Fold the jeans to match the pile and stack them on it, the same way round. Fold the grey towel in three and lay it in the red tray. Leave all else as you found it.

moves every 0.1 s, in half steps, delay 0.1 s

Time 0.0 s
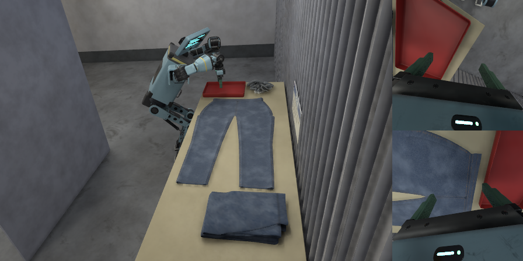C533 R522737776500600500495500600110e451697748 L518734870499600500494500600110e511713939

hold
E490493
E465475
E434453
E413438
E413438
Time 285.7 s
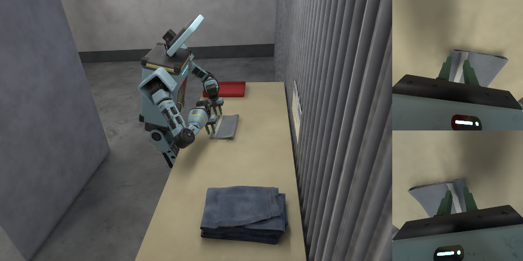C533 R497775656516599496404516525027e457733589 L512775720516599496595483475028e499734799

R486474503502500510500 L486476503502500510500
R489470504502498508500e516490499 L490470502502500510500e522484496
R492472502502498508522e523480493 L493470504502500510522e532472498
R508472490502500508500e529466484 L511470504502500508500e537462503
R524472479502500508500e530456476 L531470504501500506500e540456504
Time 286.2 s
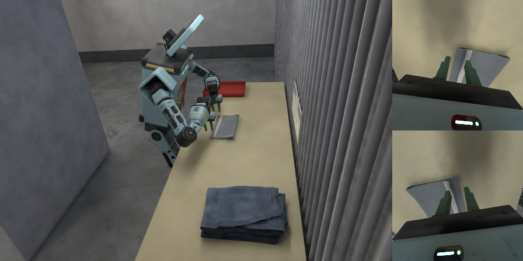C533 R494767657507600498403507524046e463729588 L510767721506600498597493475049e505728798

R534470475502500508500e529450474 L544470506501500506500e540452504
R536472475501500506500e526450476 L544472506502500508500e535454503
R536470476501500506500e519460482 L544470506501500506500e529460500
R532472477501500506500 L540472504501500506500e524464499
R520484486 L523482504e514476499
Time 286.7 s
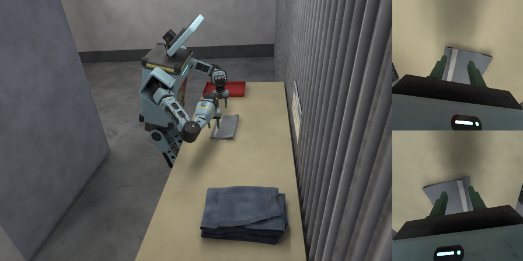C533 R503760651501600500403501525049e468719583 L521759722501600499597498475050e513718799

hold
hold
R500500500
R500500500500502500504 L500500500500500500504
R502500500500508500500 L504500497500506500500
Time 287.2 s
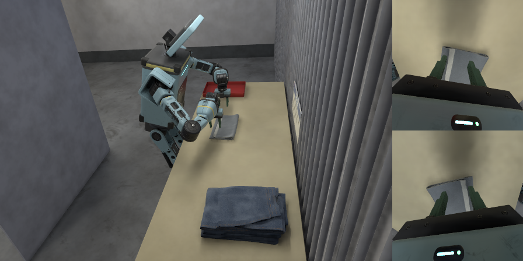C533 R505758649500600500403500525050e469717583 L523758723500600499597500475051e514715799

R504502499500514500500 L505502497500516500500
R508502500502524502500 L505504497500524500500
R508502500502530502500 L507504496500530498500
R508504500502534500500 L509504496498534498500
R508506500502534500500 L509506496498534500500
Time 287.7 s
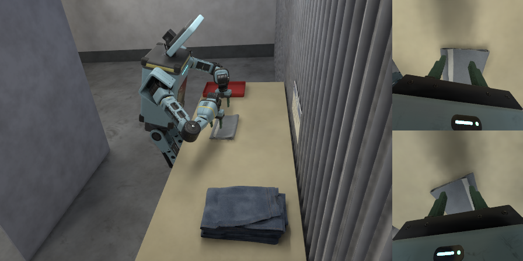C533 R506759649500600501410500544053e469718583 L524759722501600499590499456054e515714799

R508504500502534502500 L509506496500534500500
R510504498502534502500 L509504494500534500500
R508506498502534502500 L507506495500534500500
R508506500502534502500e504496499 L507506496498534498500
R508506500500534500500e509486494 L507506496498534498500
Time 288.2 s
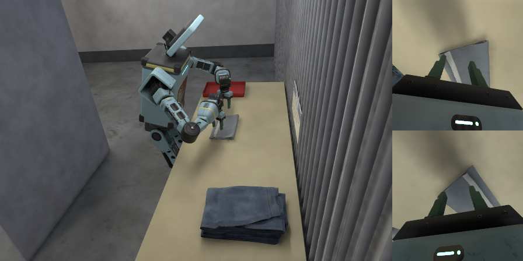C533 R509761649500600503432498573053e468720584 L527760720500600497568498427054e516713798

R508506500500534500500e504492497 L507506496500532500500
R506506501502534502500 L505506495500534500500
R506506499502534502500 L505506495498534498500
R506506499502534502500 L505508497498534500500
R506506501502534500500 L505508497498534500500
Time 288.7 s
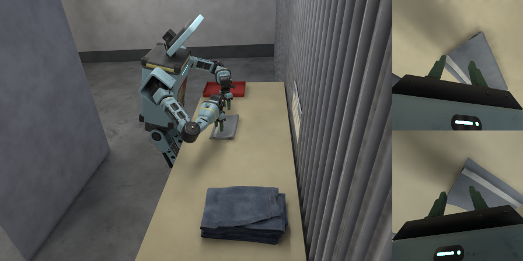C533 R510762649500600504456497590053e468720585 L528762719500600496544497410054e517711798

R507506503502534500500 L505508497500534500500
R504508501502532502500 L504508497500532498500
R506510501502532502500 L503510495498532498500
R507512503502534500500 L503514495498534500500
R509522504502534502500 L505522495498534500500
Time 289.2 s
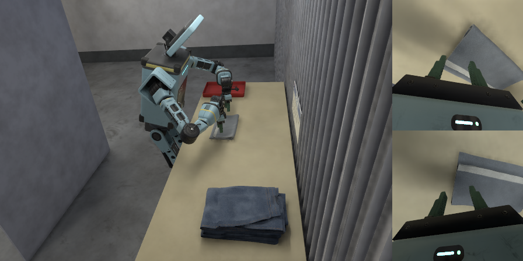C533 R512764649501600505487495599053e467724586 L530765718499600495513495401054e518710798

R511532504504534501500 L505532493498534498500
R511538504504534501500 L504540491498534498500
R509542506502532502500 L502542491498532498500
R505538505502526502500 L500536492498526498500
R503528504502518500500 L501526496498518498500
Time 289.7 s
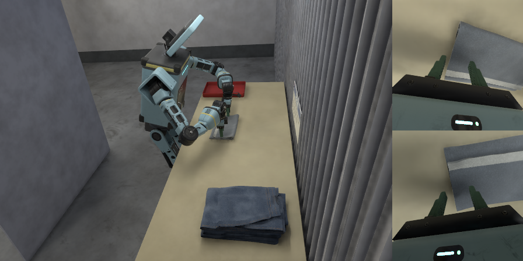C533 R514774651501600507519493598053e464729590 L530774716498600494482493402054e518712796

R500514502502510500500 L502514498
L500506500500502500500
hold
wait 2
R500502500 L498502500
R500506500 L498504500
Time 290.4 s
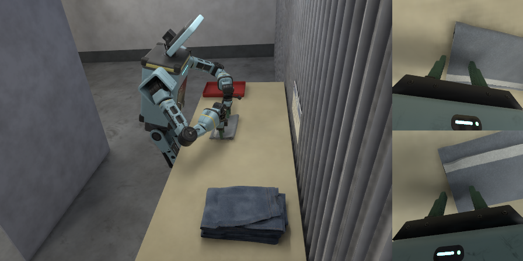C533 R515777651502600508525492597053e462731590 L531777716498600493476493403054e517714795

R500506502 L500506500
R500506502 L500506500
R500506500 L500506498
R500506500 L500506498
R500506500 L500506500
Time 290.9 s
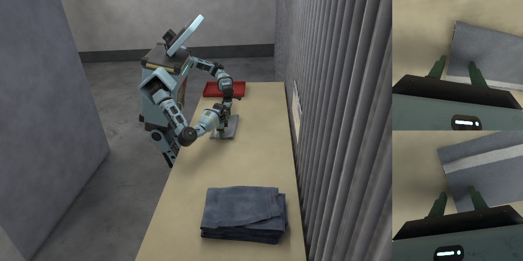C533 R515779651502600508525492597053e462732591 L531779716498600493476493403054e517714795

R500506502 L500506500
R500506502 L500506500
R500506500 L500506500
R500506500 L500508500
R502506500 L500508500
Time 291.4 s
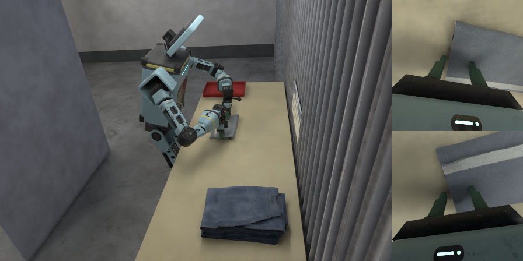C533 R514780651502600508525492597053e462732591 L530780716498600493476493403054e517715795

R502506500 L500506500
R500506500 L500506500
R500506500
R500506502
R500506502
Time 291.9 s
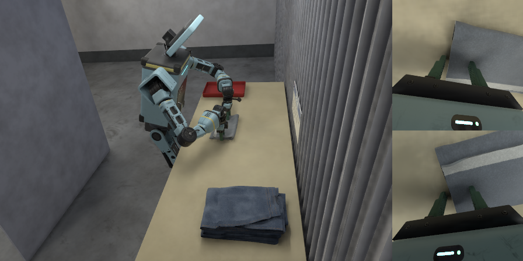C533 R515782651502600508525492597053e461733591 L530781715498600493476492403054e516715795

R500506500
hold
hold
L500506500500500500500
L500506500498502500500
R500504500498498500497 L500506500496502501496
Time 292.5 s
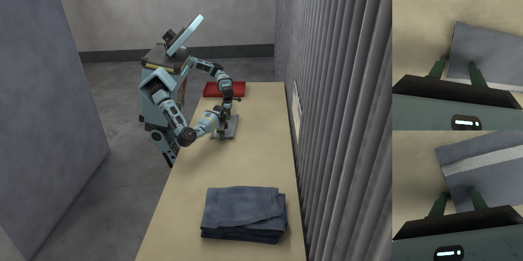C533 R515782651502600508525492597053e461733591 L530781715498600491475491404054e516715795

L500506498
R502506502500500500495 L500504498500500502496
R501506504 L500504498
R500504502500500500496 L500506498500500500496
R501504504 L499506496
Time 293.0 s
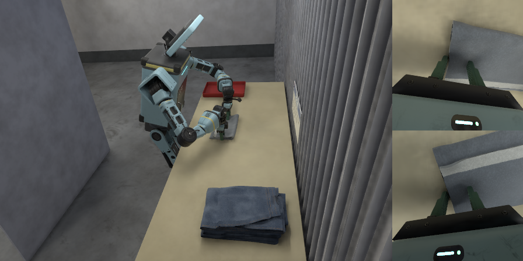C533 R515782652503600509524491597042e461733592 L530781714497599489475489404042e516716795

R500506502500500500496 L500506498498500500495
R501506504 L499506496
R500506502500500502495 L500506498500498500496
R501506504502500502500 L500504498498498500500
R500506502502500500496 L500506498498500500496
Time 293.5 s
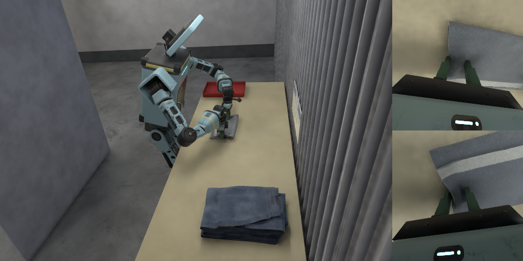C533 R515782653503599511524489596033e461733592 L530781713497599487475487404034e516716795

R500504502 L499506496
R500506502502500500496 L499506496498500502496
R501506504 L499506496496500503500
R500506502502500500496 L500504498496500501495
R501506504504500499500 L499506496496500501500
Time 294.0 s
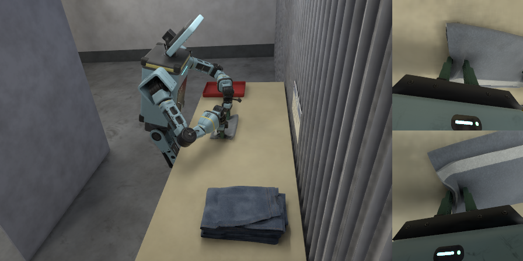C533 R516782655504599513524486596023e461734592 L530781712496599483475483405022e515716796

R501506504504500499493 L499506496498500500493
R501504506 L497504495
R502504508498500502493 L496504493500500500493
hold
R500508502500500500495 L500506498500500502495
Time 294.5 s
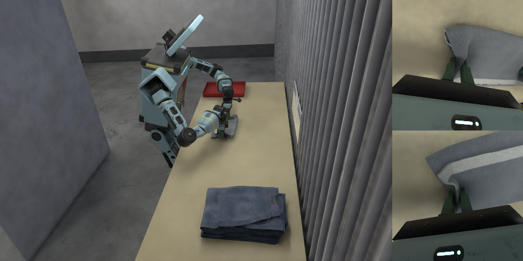C533 R516782656504599515524484596014e461734593 L529781710496598481475481405014e515717796

R500508500500500500500
L498506500500500500495
R500506500
R500506500500500500495
hold
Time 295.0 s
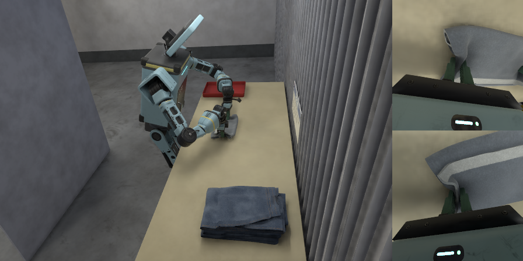C533 R516782656504599516524484596012e461734593 L529780710496598481475480405013e515717796

hold
L500506500
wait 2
R498498500 L498498500502498502500
R498488500 L498488498
R498474500500502502500 L497476496502500500504
R500464502500502502496 L499466496504500499500
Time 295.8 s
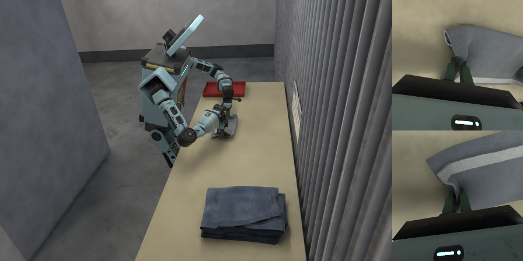C533 R516780657504599516524484596011e462734593 L529778710495598482476481405011e516716795

R501458504 L499460496502500500504
R503458504 L499458496502500502500
R505460503 L503460495
R508460500498500500500 L507460493
R512460500 L511460494
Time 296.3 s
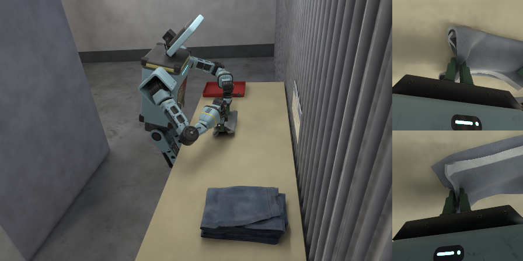C533 R517768658504599516525484596010e466731593 L529767709495599484476483404011e519711794

R514462499498500502500 L513460493
R516462499498500502500 L513462493
R516462499498500500500e532472498 L513462493
R516462499498500500500e535460489 L515462495
R514464499e533458489 L515464493
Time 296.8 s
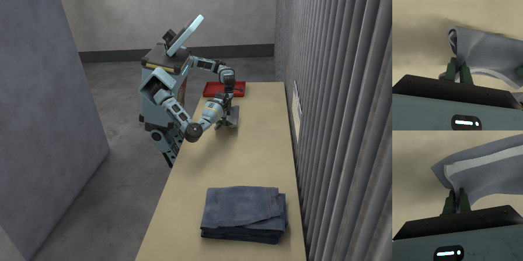C533 R521758657503599514525486596010e472726594 L533757707495599484476483404011e522708792

R512470500498500500500e525464493 L511468494
R508480500e517474495 L507480496
R504490499 L504490499
R502498500
L500500500
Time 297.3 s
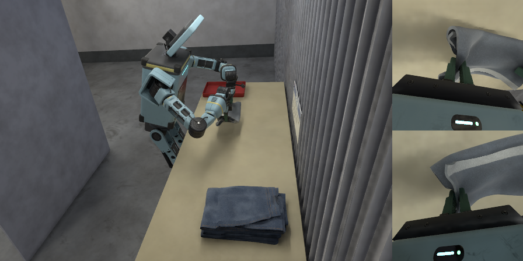C533 R524751657503599513525487596010e478718592 L535750706495599484476483404011e524704791

R500500500
hold
L500500500
hold
B497503500
B489510500
B481519500
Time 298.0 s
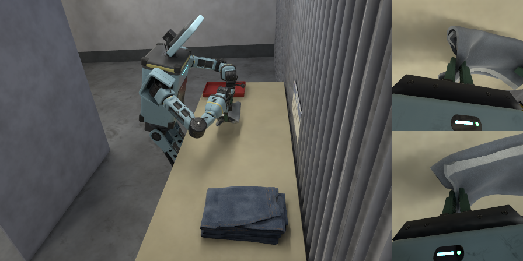C533 R523751658503599513525487596010e478718592 L535750707495599484476484404011e523704791

L495498507498498498500 B476525500
B474526501
L500500502500500500500 B476524501
B482518500
B490510500
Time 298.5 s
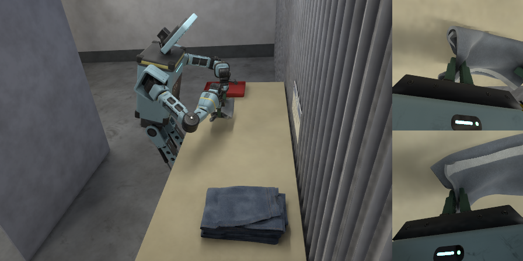C533 R513751674503599513525487596010e468718607 L524750723496599483476483404011e513704806

hold
B502502502
B502506505
L500502502 B501511508
B501515510
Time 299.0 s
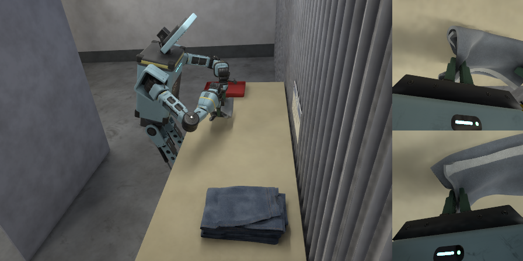C533 R513751679503599513524487596010e469718613 L524750728496599484477483404011e511704813

B502518512
B502521514
B502524516
B502526518
R499498504500498500500 B502529519
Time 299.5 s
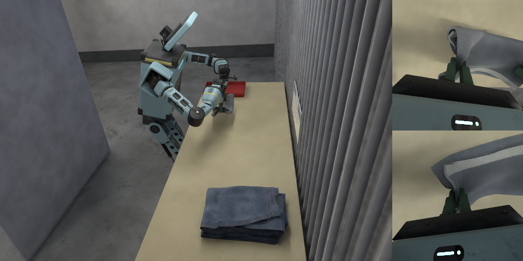C533 R518751694502599513519487597010e476718624 L527750743496599484482483403011e510704825

B503531521
B503533523
B503534524
R500500500 B503536524
B503537525
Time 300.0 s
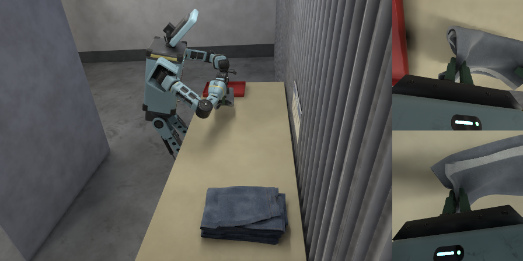C533 R525751720501599513510487599010e488718646 L529750770498599483490483402011e505704849

B503538526
B503538526
B503539526
B503538526
B503538526
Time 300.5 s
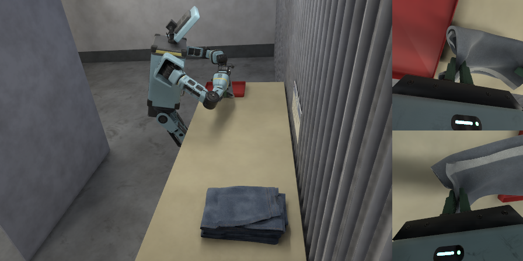C533 R530751751499599513500487599010e501718673 L529750801500599483500483401011e498704877

B503536525
B503536525
B503534524
B503532522
B503530520
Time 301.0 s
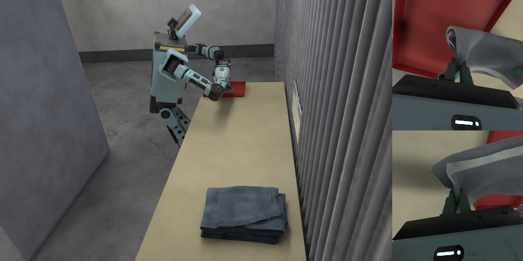C533 R531751781498599513491487599010e510718701 L526750830501599483510483402011e487704904

B503528519
B502525517
B502522515
B502519513
B502516511
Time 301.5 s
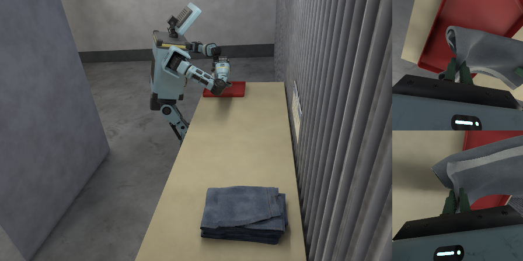C533 R531751803497599513484487598010e516718724 L522750852502599483517483403011e477704925

B501512509
B501509506
B500506504
hold
hold
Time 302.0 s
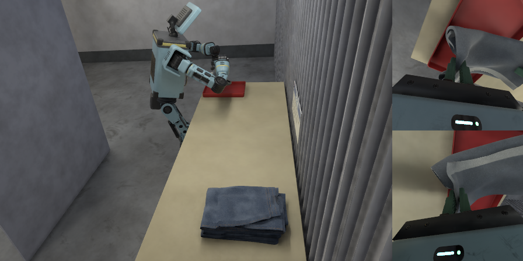C533 R530751810497599513482487597010e517718731 L520750859503599483519483403011e474704930

hold
hold
hold
hold
E500505
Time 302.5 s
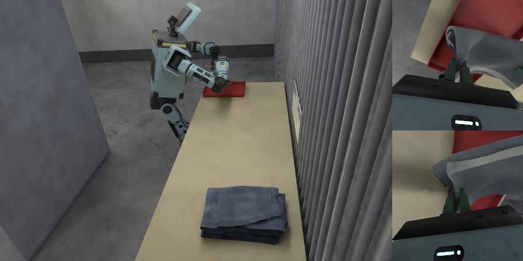C533 R530751810497599513482487597010e517718731 L520750859503599483519483403011e474704930

E500516
E500525
E500523
hold
hold
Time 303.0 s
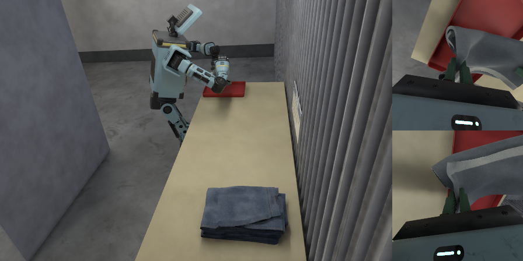C533 R530751810497599513482487597010e517718731 L520750859503599483519483403011e474704930

hold
hold
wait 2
R506500501500494500500 L496500499500494500500
R512500503500488500500 L494500501500488500500
R517500504500484500500 L490500500498484500500
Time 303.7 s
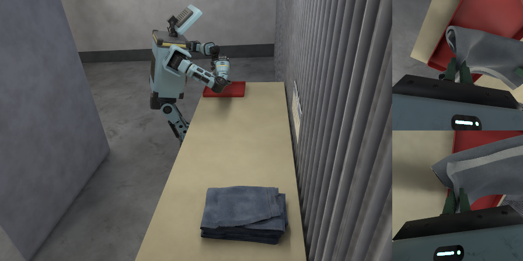C533 R531751810497599513479487597010e517718731 L520750858503599483521483404011e473705930

R521500505500480498500 L488500499498480500500
R523500508500476498500 L486500499498478500500
R522500510500476500500 L486500497498478501500
R522502510498476500500 L487500495498476501500
R525502508499476498500 L489500495500476502500
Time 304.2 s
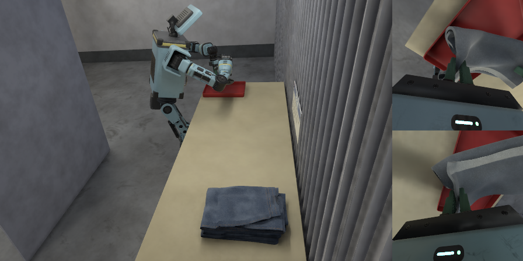C533 R537751812494599512461487591010e519716733 L516750858506598482539481410011e471706932

R522500510500478498500 L489500495500478500500
R522500512500478498500 L487500493498478500500
R521500513499476498500 L490502491498476500500
R521500515498476500500 L490502491498476501500
R523500516500476500500 L488500489498478501500
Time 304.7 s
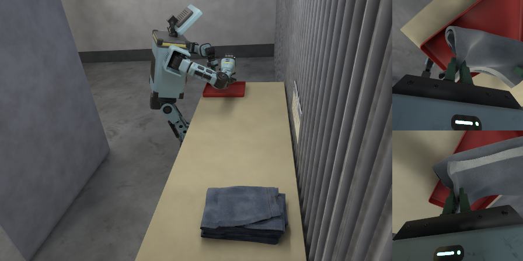C533 R543752815493599510442488580010e522713738 L513751856510598483558481421010e470708932

R521500515500478500500 L490500489498478500500
R519502517500478498500 L491500487498476500500
R519500517499476498500 L493500488498476501500
R519500517499476498500 L493500488498478501500
R519500517498478500500 L493502488500478500500
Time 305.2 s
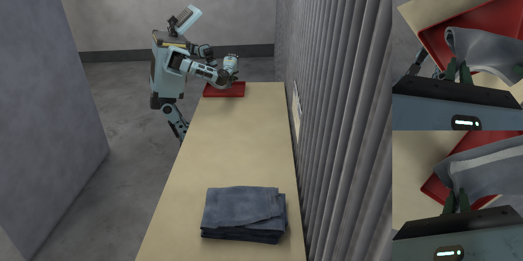C533 R548752819491599508426488566010e524710745 L510751853512598484574480435010e470711931

R518500519500478500500 L493502486500478500500
R518500519500476498500 L493500486498476501500
R516502520500476498500 L495500486498476501504
R516500520499476498500 L496500484498478500500
R515500522498478500500 L496500483498478500500
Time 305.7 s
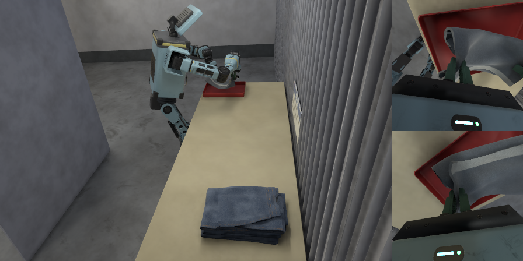C533 R554752825490599505412489546010e526707754 L509751849516598485587479454010e471714927

R515500524500478500500 L497500481498476500500
R514500528500476498497 L499500479498476500500
R512500526500476498497 L498502481498478500500
R511500521500476498497 L498502485498478501500
R510502517499478498497 L499502487498478500500
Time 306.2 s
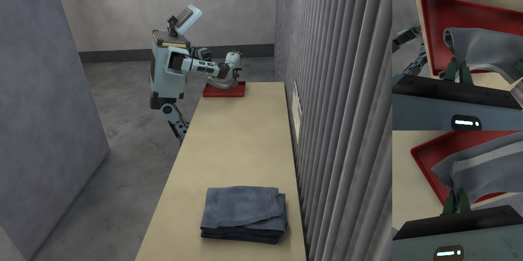C533 R557752832490599503404489526010e526704763 L508751844518598487594479474010e474718921

R506514510499484498497 L500514492500484500500
R505528503500492500497 L499528496502492500500
R502538500500496500497 L500538500502496500500
R502542500500498500497 L500540502502498500500
R500544500500500500497 L498542501502498500500
